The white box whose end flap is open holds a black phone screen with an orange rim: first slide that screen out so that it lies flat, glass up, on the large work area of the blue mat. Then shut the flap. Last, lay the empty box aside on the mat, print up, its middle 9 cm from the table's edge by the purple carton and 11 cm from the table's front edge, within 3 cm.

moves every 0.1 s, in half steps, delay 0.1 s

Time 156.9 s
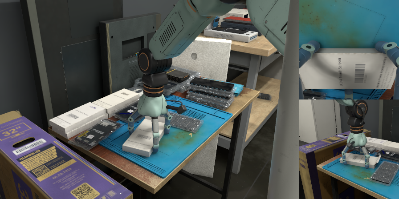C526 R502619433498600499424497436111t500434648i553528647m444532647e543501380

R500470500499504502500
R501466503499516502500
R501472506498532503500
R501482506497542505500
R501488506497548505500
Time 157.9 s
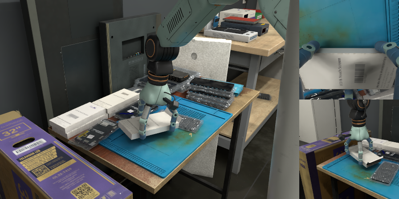C526 R502611436489599499401489499111t500434648i553528647m444531647e547496378

R501498506497562508500m511495501
R500498507497564508500
R502498508495564507500
R503498507495562507500
R503500507497564508500
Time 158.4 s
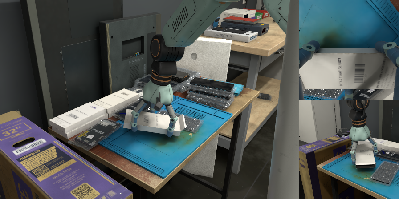C526 R502610438484599504418485555111t500434648i553528647m444532647e549494378

R501500506498560506500
R500498507498552506500
R499498504499538504500
R501498503499524502500
R499498502499512502500
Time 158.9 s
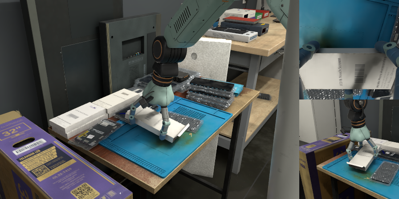C526 R503610439483598510453483587111t500434648i553528647m444532647e550493377

R500500500
hold
hold
R504498498504500508500
R506498495511502515500
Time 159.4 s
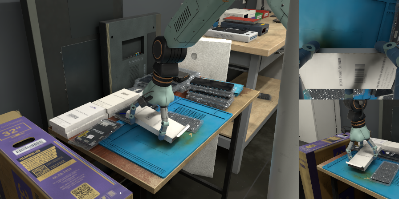C526 R502610439482598511456482588111t500434648i553528647m444532647e550493377

R510498492514502522500
R513496492515500525500
R515492493514500522500i491499500
R515488493514502519500
R513488492513500516500
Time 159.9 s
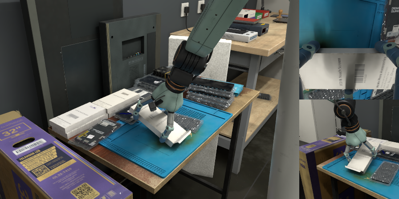C526 R505609438463590524463462585110t500434648i553527647m444531647e556487374

R512488494510500514500i492499500
R509488494509500516500
R509486494510500514500
R507490497506500509500
R500494500
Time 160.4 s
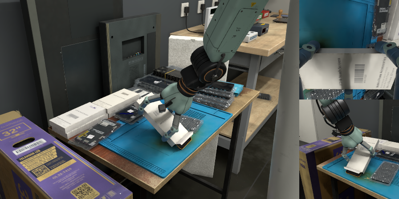C526 R507605436452581532469450581110t500434648i553527647m443531647e560483372

R488492506500500500500
R478486514499500497500
R469482520496500495500
R463484526495500494500
R459490528496500492500
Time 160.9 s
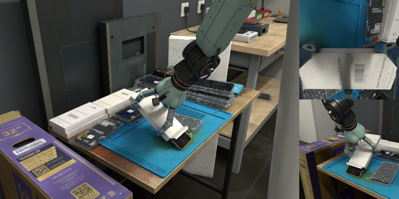C526 R502602440453583530468452582110t500434648i553527647m443531647e559483371

R456496528496500492500
R456504528494500491500
R460512526492500490500
R463518526494500488500
R461520524494500488500
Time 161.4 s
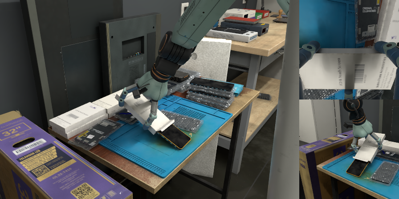C526 R491603447461589525464460584110t500435648i553527647m443531647e552489375

R468522522494502491500
R473524518496502492500
R477524516497500493500
R478522514
R475510515502500504500
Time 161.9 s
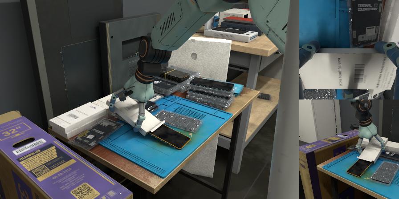C526 R483610452469593521461468586110t500435648i553527647m443531647e544501380

R474500516506500509500
R477496516508500510500
R481494514506500509500
R487496508
hold
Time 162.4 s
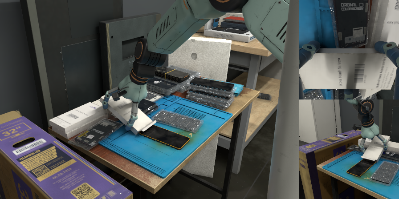C526 R477610456463589525464461585110t500435648i553527647m443531647e542505382

hold
hold
R501484498
R500470493
R504470466495500494500
R510484436490502486500
